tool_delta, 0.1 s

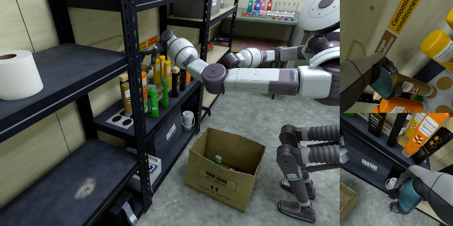R 334 763 1444, 13 99 -6, -87 15 47, 51, tips 21 22 153, 30 94 155, 6 94 154. L -169 548 1344, -32 89 -31, 88 16 -45, 33, tips 22 -31 153, 31 -84 154, 6 -84 154. Base. Camera 1339, 0 55 83, 100 0 0

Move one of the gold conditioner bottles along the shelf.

R500500500t500500500 L503502507501500500485t502473492i499518495m500508497
